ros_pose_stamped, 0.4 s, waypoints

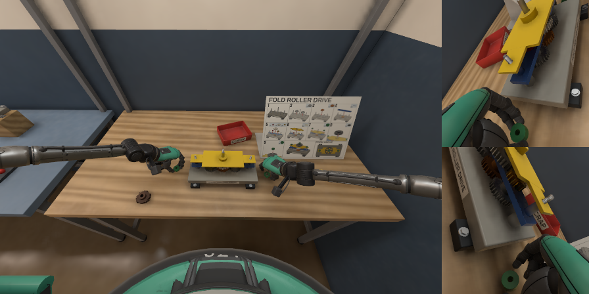R 445 -212 21, 20 -12 -97, 78 61 8, 25, tips 15 19 124, 15 74 126, 6 43 75, -10 40 66, -21 39 60. L 456 198 51, 0 1 -100, -70 72 1, 20, tips 15 -28 124, 24 -62 125, 6 -62 125, -10 -43 56, -22 -42 51. Base. Head 0 47. Camera 90 0 604, 66 0 -75, 0 -100 0
right_pose: {position: {x: 0.4453, y: -0.2116, z: 0.0212}, orientation: {x: 0.439, y: 0.891, z: -0.010, w: 0.117}}
right_gripper: {position: 0.0246}
right_thumb: {thumb_x: 0.0152, thumb_y: 0.0193, thumb_z: 0.1243}
right_index: {index_x: 0.0153, index_y: 0.0745, index_z: 0.1255}
right_middle: {middle_x: 0.0061, middle_y: 0.0433, middle_z: 0.0745}
right_ring: {ring_x: -0.0097, ring_y: 0.0401, ring_z: 0.0663}
right_little: {little_x: -0.0213, little_y: 0.0394, little_z: 0.0600}
left_pose: {position: {x: 0.4562, y: 0.1985, z: 0.0509}, orientation: {x: -0.376, y: 0.927, z: 0.004, w: 0.001}}
left_gripper: {position: 0.0196}
left_thumb: {thumb_x: 0.0147, thumb_y: -0.0277, thumb_z: 0.1245}
left_index: {index_x: 0.0237, index_y: -0.0624, index_z: 0.1253}
left_middle: {middle_x: 0.0060, middle_y: -0.0622, middle_z: 0.1252}
left_ring: {ring_x: -0.0105, ring_y: -0.0432, ring_z: 0.0561}
left_little: {little_x: -0.0219, little_y: -0.0416, little_z: 0.0510}
base: {forward: 0.0000, left: 0.0000, turn_left: 0.000}
head: {pan: 0.001, tilt: 0.821}

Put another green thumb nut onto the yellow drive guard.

right_pose: {position: {x: 0.4456, y: -0.2125, z: 0.0198}, orientation: {x: 0.439, y: 0.891, z: -0.010, w: 0.117}}
right_gripper: {position: 0.0173}
right_thumb: {thumb_x: 0.0152, thumb_y: 0.0243, thumb_z: 0.1243}
right_index: {index_x: 0.0153, index_y: 0.0694, index_z: 0.1255}
right_middle: {middle_x: 0.0061, middle_y: 0.0433, middle_z: 0.0746}
right_ring: {ring_x: -0.0105, ring_y: 0.0400, ring_z: 0.0658}
right_little: {little_x: -0.0209, little_y: 0.0397, little_z: 0.0597}
left_pose: {position: {x: 0.4562, y: 0.1986, z: 0.0509}, orientation: {x: -0.376, y: 0.927, z: 0.004, w: 0.001}}
left_gripper: {position: 0.0047}
left_thumb: {thumb_x: 0.0165, thumb_y: -0.0459, thumb_z: 0.1194}
left_index: {index_x: 0.0218, index_y: -0.0514, index_z: 0.1221}
left_middle: {middle_x: 0.0057, middle_y: -0.0555, middle_z: 0.1228}
left_ring: {ring_x: -0.0107, ring_y: -0.0435, ring_z: 0.0560}
left_little: {little_x: -0.0214, little_y: -0.0414, little_z: 0.0513}
base: {forward: 0.0000, left: 0.0001, turn_left: 0.000}
head: {pan: 0.001, tilt: 0.819}
